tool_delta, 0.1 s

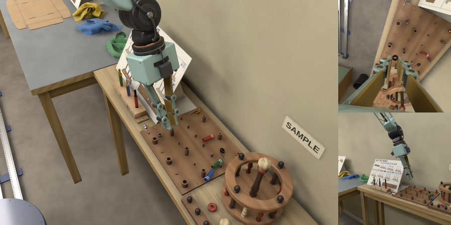R -1 690 652, 22 95 -22, 73 -1 68, 15. Camera 869, 0 71 71, 100 0 0

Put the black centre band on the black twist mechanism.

R560513477507502515485
